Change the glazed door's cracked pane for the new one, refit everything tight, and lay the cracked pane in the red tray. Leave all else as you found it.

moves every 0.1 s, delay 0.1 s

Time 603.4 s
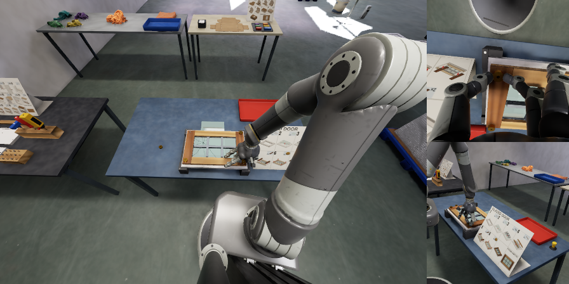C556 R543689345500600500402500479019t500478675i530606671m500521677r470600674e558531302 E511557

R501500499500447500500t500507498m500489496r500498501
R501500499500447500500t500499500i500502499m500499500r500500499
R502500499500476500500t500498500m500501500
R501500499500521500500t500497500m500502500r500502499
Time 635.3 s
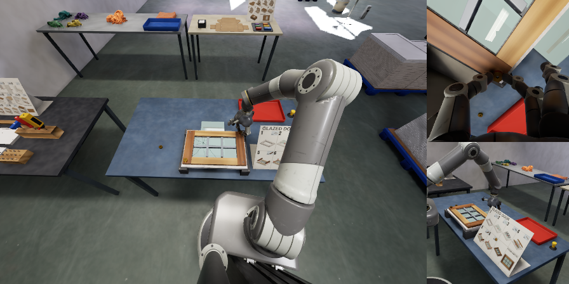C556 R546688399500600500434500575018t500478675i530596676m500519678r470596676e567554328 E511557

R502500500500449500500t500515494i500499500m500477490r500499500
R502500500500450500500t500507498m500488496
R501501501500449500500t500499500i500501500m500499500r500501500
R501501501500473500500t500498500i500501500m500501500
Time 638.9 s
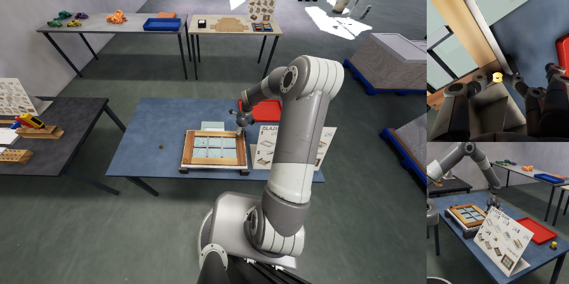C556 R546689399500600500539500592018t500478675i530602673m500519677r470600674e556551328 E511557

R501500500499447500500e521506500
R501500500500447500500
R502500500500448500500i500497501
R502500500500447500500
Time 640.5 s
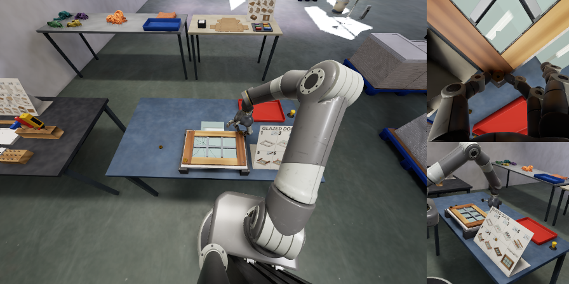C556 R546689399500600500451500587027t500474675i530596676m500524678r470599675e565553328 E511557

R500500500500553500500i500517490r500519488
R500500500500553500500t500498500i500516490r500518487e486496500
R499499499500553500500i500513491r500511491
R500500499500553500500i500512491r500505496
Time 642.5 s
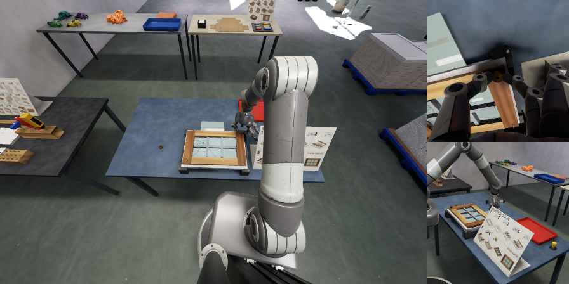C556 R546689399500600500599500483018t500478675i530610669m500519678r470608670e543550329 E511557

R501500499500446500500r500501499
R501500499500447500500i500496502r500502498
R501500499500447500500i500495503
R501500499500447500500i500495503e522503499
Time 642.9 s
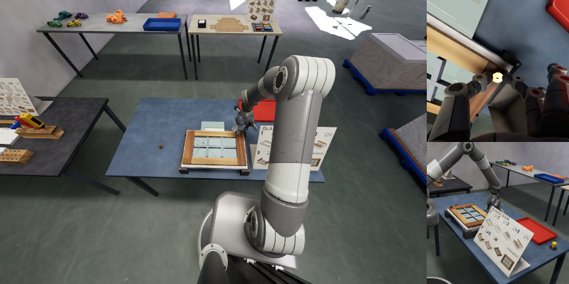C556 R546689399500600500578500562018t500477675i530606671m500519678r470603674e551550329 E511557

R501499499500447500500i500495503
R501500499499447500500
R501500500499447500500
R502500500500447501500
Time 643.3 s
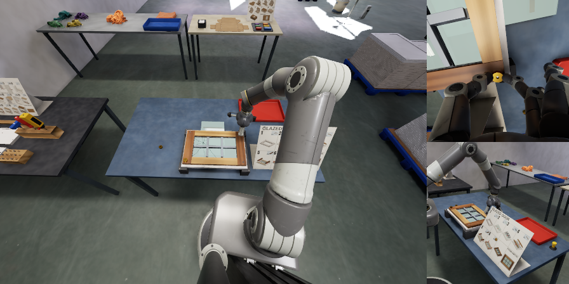C556 R546688399500600500506500600018t500478675i530601674m500519678r470602674e560551328 E511557

R502500500500447501500
R502500500500447500500
R502500500500447500500
R502500500500448500500
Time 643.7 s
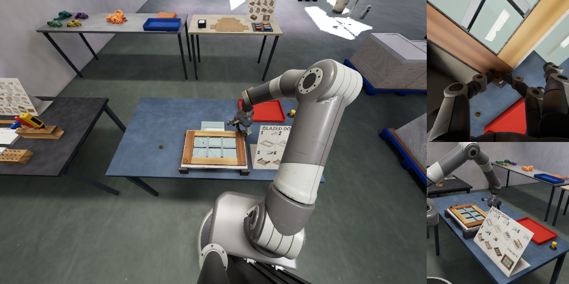C556 R546688398500600500430500572018t500478675i530601674m500519678r470602674e568554328 E511557

R502500500500449500500t500513495m500479491r500506497e518508500
R502500501500450500500t500505498m500491497r500502499
R502500501500451500500t500499500m500501500r500499500
R501500501500481500500t500498500m500501500
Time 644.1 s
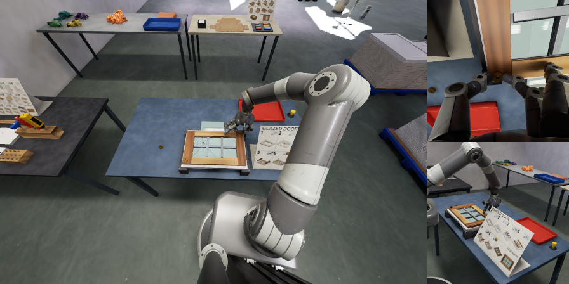C556 R546688399500600500400500501020t500478675i530601674m500521678r470604673e575557328 E511557

R501501500500523500500t500496500m500502499r500498501
R500501500500546499500t500495500m500502499
R500500499500551499500i500504497m500503499r500505498
R500499500500552500500t500498500e488494500
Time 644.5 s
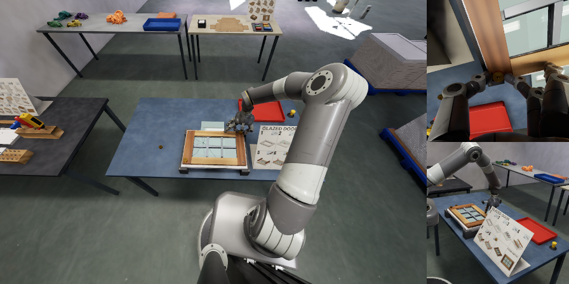C556 R546689399500600500415500553028t500473675i530601674m500524678r470604673e570555328 E511557

R500500499500553500500i500511493m500502500r500510494
R500500500500553500500t500499500i500515490r500508494
R499500500500553500500i500515490r500514490
R500500500500553500500i500512491
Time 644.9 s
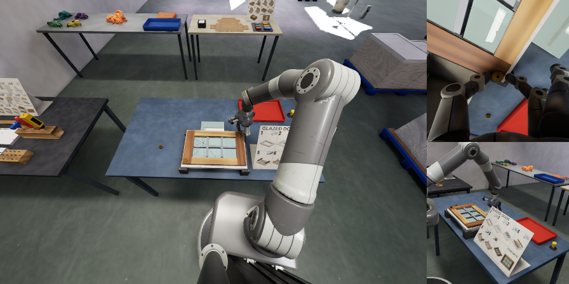C556 R546689399500600500482500598030t500472675i530616664m500526677r470614666e563552328 E511557

R501500500500553500500i500507494r500510492
R500499500500553500500i500504496r500506495
R499499499500553500500
R500500499500552500500i500505496
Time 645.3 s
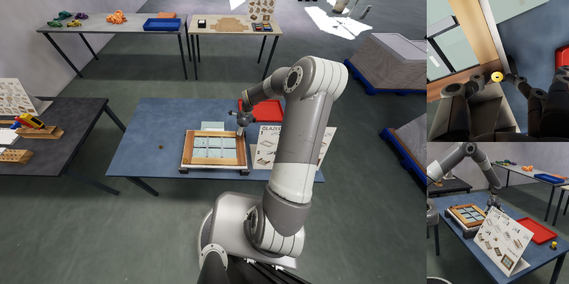C556 R546689399500600499561501579031t500472675i530620661m500526677r470624658e554550329 E511557

R500500500500552499500i500503497r500501499e484498500
R500500500500553499500t500508500i500504496m500493500
R500500500500553500500t500501500i500501499m500498500
R500500500500540500500t500506498i500497503m500490497r500496503
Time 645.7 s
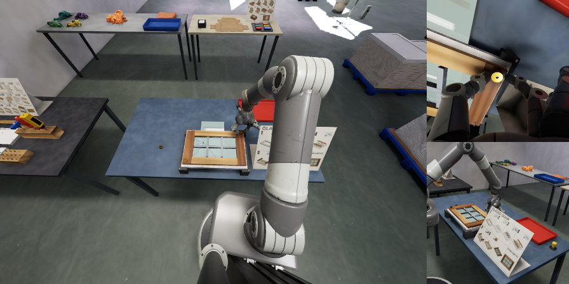C556 R546689398500600499600500508024t500475676i530624657m500522678r470624657e547550329 E511557

R500500500500518500500t500510496i500493506m500484494r500493506
R500500500500504500500t500514495i500493506m500479492r500493506
Ri500492506r500492506
Rt500515495i500492506m500480492r500492506
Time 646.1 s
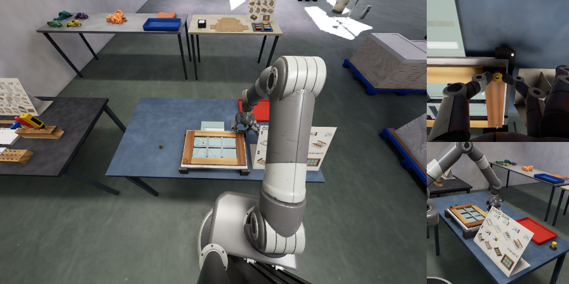C556 R546689399500600499600500491018t500477675i530617664m500519676r470617664e545550329 E511557

R500499500500487500500i500492506r500492506
R500499500500465500500i500492505r500492505
R500500500501451500500i500492505r500492505
R501500500501447500500i500494504r500493504
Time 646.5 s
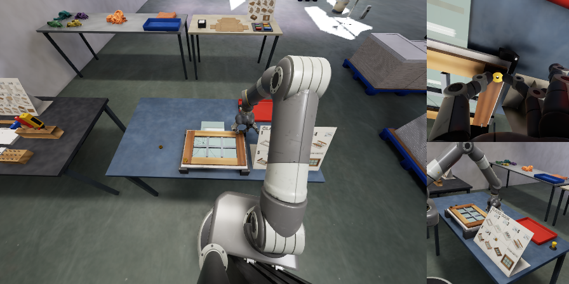C556 R546689399500600500593500537018t500478675i530607671m500519676r470606671e549550329 E511557

R501500500500447500500i500493504r500493504
R501500500500447500500
R501500500500447500500i500498501r500495502e522504500
R501500500500447500500i500498501
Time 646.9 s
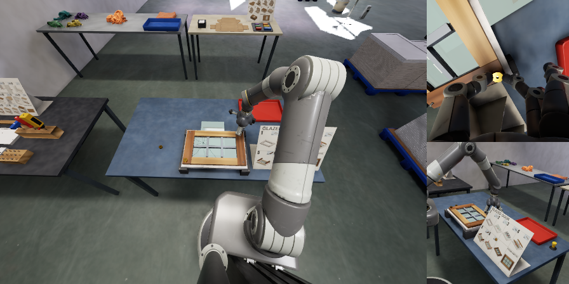C556 R546689399500600500535500594018t500478675i530600674m500519676r470600674e558551328 E511557

R501500500499447500500r500497501
R501500500499447500500r500496501
R501500500500447501500
R501500500500447501500
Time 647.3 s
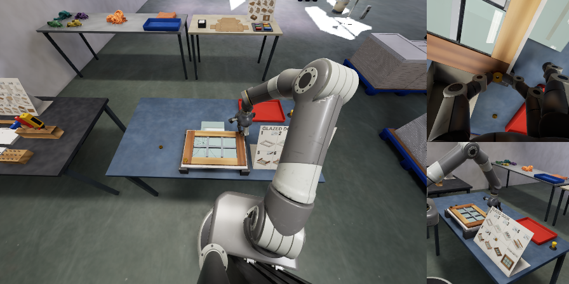C556 R546689399500600500454500589018t500478675i530599675m500519676r470595676e566553328 E511557

R501500500500448500500
R501499500500448500500
R501499500500449500500t500507498m500488496
R501499500500450500500t500501500m500499500e517508499
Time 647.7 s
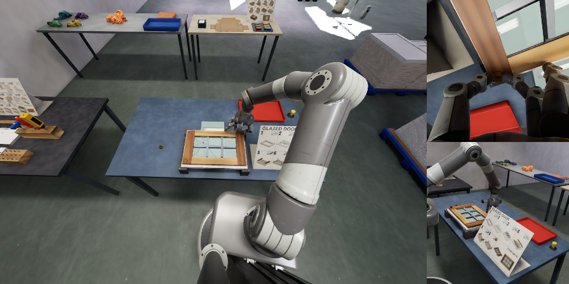C556 R546688398500600500404500528018t500478675i530599675m500520677r470594676e572556328 E511557

R501499500500466500500t500498500m500501500
R501500500500506500500t500497500m500502500
R500501500500539500500m500501499
R500501500500550500500
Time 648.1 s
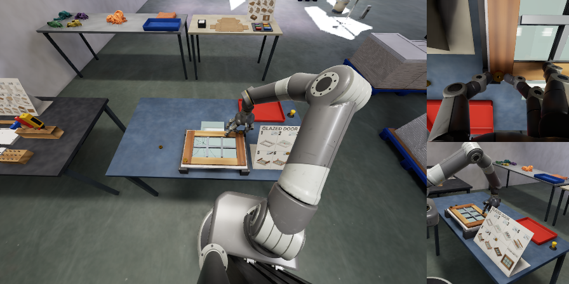C556 R546688399500600500404500527024t500476675i530599675m500523677r470594676e573556328 E511557

R501501500500552500500i500503498r500504498
R500500500500553500500t500499500
R499500499500553500500
R500500500500553500500
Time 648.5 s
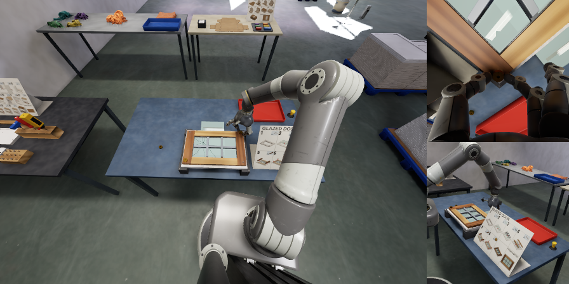C556 R546688399500600500455500589025t500475675i530602673m500523677r470597674e565553328 E511557

R500500500500553500500e486496501
R500500500500553500500i500502499r500502499
R500500500500553500500t500499500i500512493m500502501r500511494
R500499500500553500500t500498500i500516489r500520489
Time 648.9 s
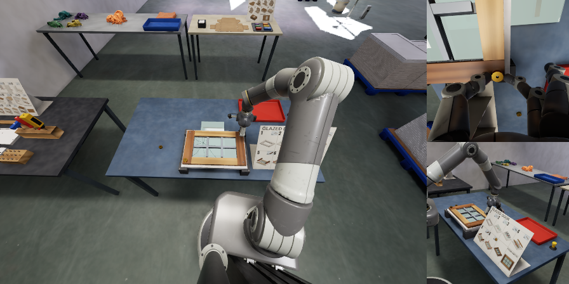C556 R546689399500600500536500593026t500474675i530606671m500523677r470601673e558551329 E511557

R500499500500553500500t500499501i500519486m500498501r500524484
R500500499500553500500t500499501
R500500499500552499500t500499501m500496501
R500500500500552499500t500499500m500496500
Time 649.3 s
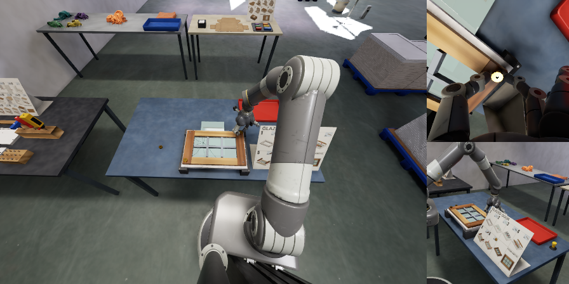C556 R546689398500600500593500536026t500472676i530624658m500522678r470624658e549550329 E511557

R499500501500542500500m500495500e488500500
R500499500500502500500t500504499m500496498r500500501
R501499499500463500500t500509497i500497502m500488495r500496504
R500499500500448500500t500515496i500494505m500480492r500493506
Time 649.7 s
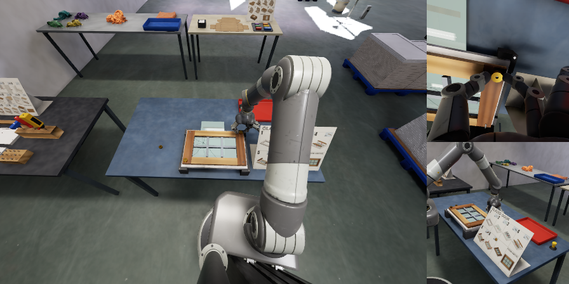C556 R546688399500600500596500529021t500474675i530623658m500519678r470624657e549549329 E511557

R499499500500446500500t500516495i500491507m500477490r500493506
R499499500500447500500i500493506m500477490r500492506
R500499500500447500500i500495504m500476490r500492506
R500499499500447501500i500497502r500492506
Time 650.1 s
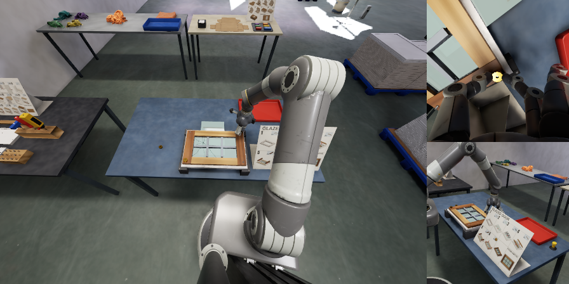C556 R546688399500600500543500590018t500477675i530611668m500518677r470614665e556550328 E511557

R500500499500447501500r500492505e522505500
R500500499500447500500i500498501r500492505
R501499499500447500500r500492505
R501499499500447500500r500492505
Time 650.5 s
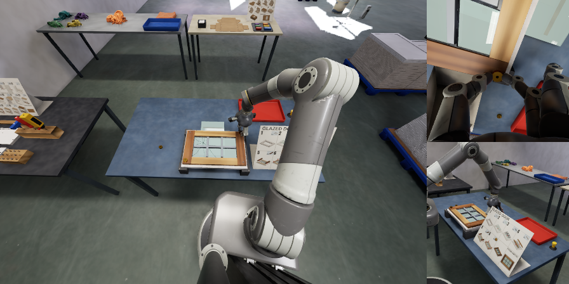C556 R546688399500600500462500592018t500477675i530604673m500519678r470605672e565553328 E511557

R501499499500447500500
R501499499500448500500
R501498500500449500500e518507499
R502498500500450500500
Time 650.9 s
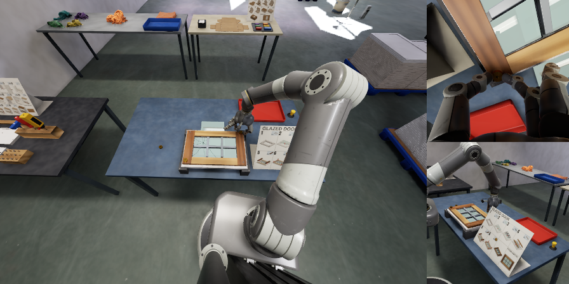C556 R546688399500600500406500535018t500477675i530603673m500519678r470599675e573555327 E511557

R502498500500452500500
R502498500500469500500
Rm500474488r500500499
hold
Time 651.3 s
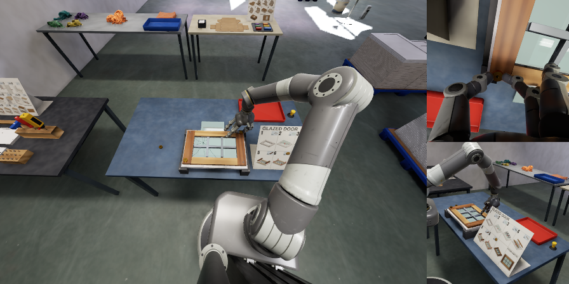C556 R546688398499600500401499488018t500478675i530603673m500519678r470599675e577557327 E511557

Rr500499500
R502498500m500475489r500496501
R502492500
R502485500t500511496m500476489r500497501
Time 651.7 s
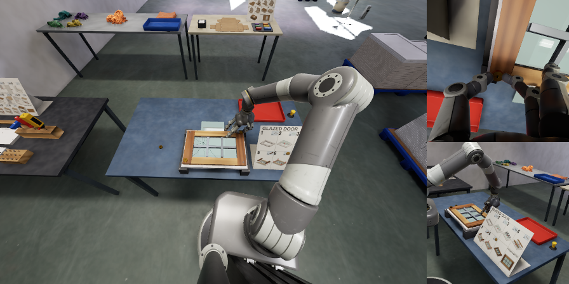C556 R546686398499600500401499488007t500482673i530603673m500513676r470595676e576557326 E511557

R503477500t500508497m500484493
R502470501500502500500t500507498m500491497r500501500
R500500500500500500500t500495504i500518487m500512506r500524486
Rt500496502i500521484m500506503r500529482
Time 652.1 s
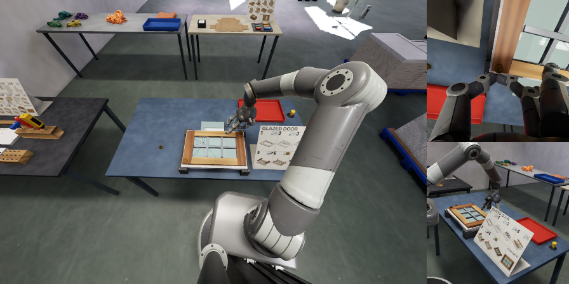C556 R547679399500600501401500489000t500485673i530606671m500506674r470600674e576553324 E511557

Rt500502500i500514489m500498499r500517489
Rt500510496i500501499m500486493r500496502
Ri500495504r500492506
Rt500495502i500500499m500511504r500501500
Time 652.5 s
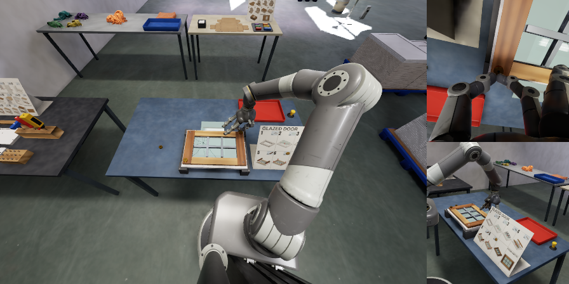C556 R546681399500600500401500489000t500487673i530614666m500505674r470613666e576554325 E511557

Rt500486503i500511491m500520505r500511492
Rt500481503m500524504r500511491
Ri500511491
hold
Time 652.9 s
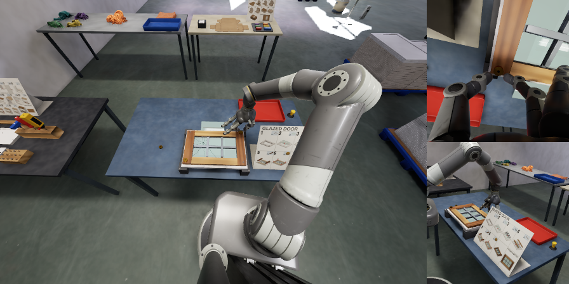C556 R546681399500600500401500489033t500472676i530623659m500527678r470622659e576554324 E511557

Rt500496500r500503497
hold
hold
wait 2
R499504499r500504496
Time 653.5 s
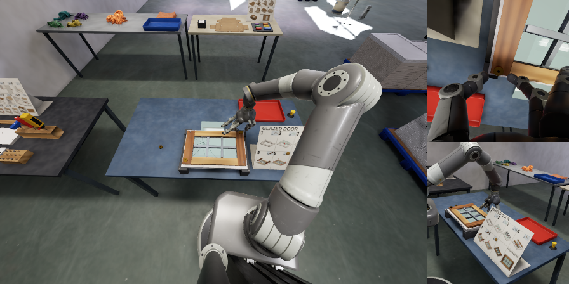C556 R546681399500600500401500489040t500468676i530624658m500531678r470622659e576554324 E511557

R499508499
R499511500
R499511500
R500510500
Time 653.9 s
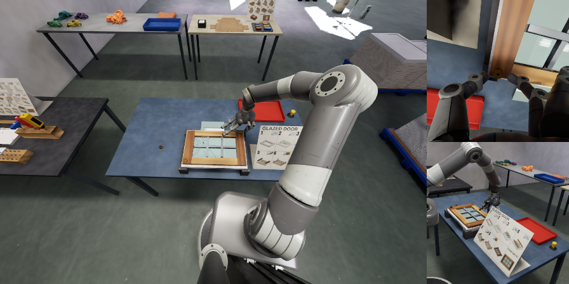C556 R546686398500600500401500489040t500468676i530624658m500531678r470622659e576556326 E511557

R500509500
R500506500
hold
hold
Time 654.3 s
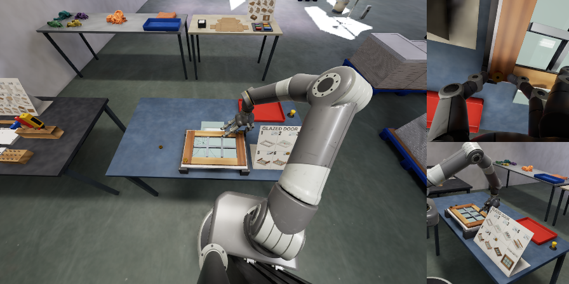C556 R546689398500600500401500489040t500468676i530624658m500531678r470622659e576557327 E511557

hold
hold
R500500500500507499500
R500500500500516499500
R500500500500524500500
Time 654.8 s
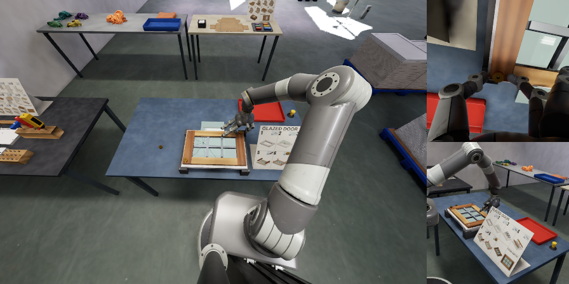C556 R546689399500600500400500501040t500468676i530624658m500531678r470622659e574557328 E511557

R500500500500530500500
R500499500500534500500
R499499500500535500500
R500500500500534500500e494497500
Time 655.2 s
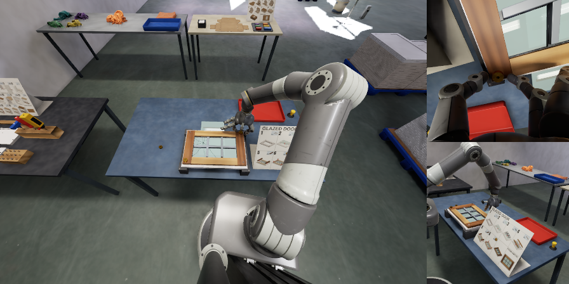C556 R546688399500600500413500550040t500468676i530624658m500531678r470622659e570555328 E511557

R500500499500534500500
R501500499500535500500
R500500500500535500500
R500500500500535500500
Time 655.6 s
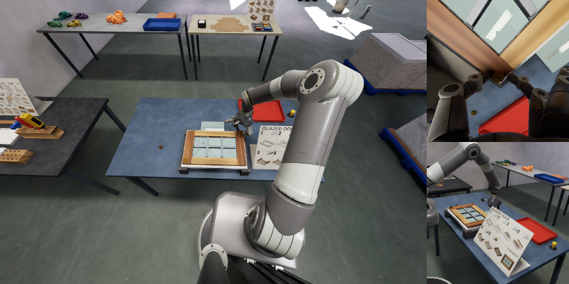C556 R546689398500600500452500588040t500468676i530624658m500531678r470622659e566553328 E511557

R500500500500535500500
R500500500500534500500
R500499500500534500500
R500499500500535500500
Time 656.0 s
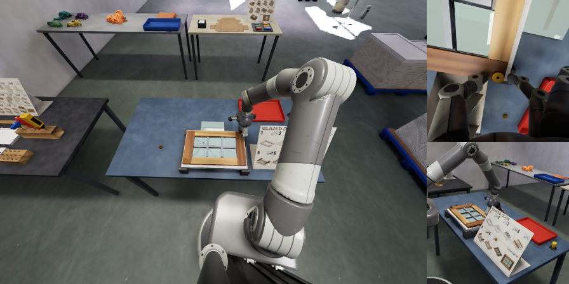C556 R546689398500600499505501600040t500468676i530624658m500531678r470622659e561552328 E511557

R500500500500535500500
R500500500500534500500
R500500500501535500500
R500500500501535499500e490498499
